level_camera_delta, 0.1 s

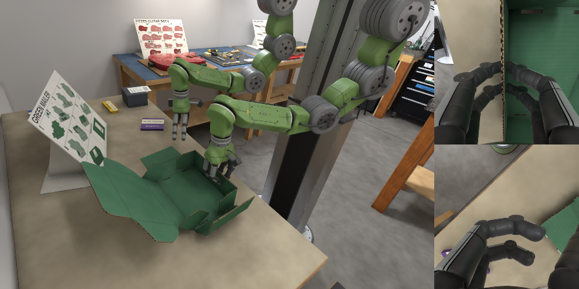R -100 542 917, 5 100 1, -2 1 -100, 62, tips 18 26 95, 18 104 128, -18 104 128, -18 22 98. L 53 548 616, 3 100 2, -80 3 -60, 0, tips 19 4 146, 18 -8 146, -18 -8 145, -18 4 145. Base. Camera 611, 5 56 83, 100 -9 0

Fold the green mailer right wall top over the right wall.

R529524526506523489499t500500500i500500500m500501499r500500500 L501474500499498501500t499471480i500544464m500542467r500463472 B500500500
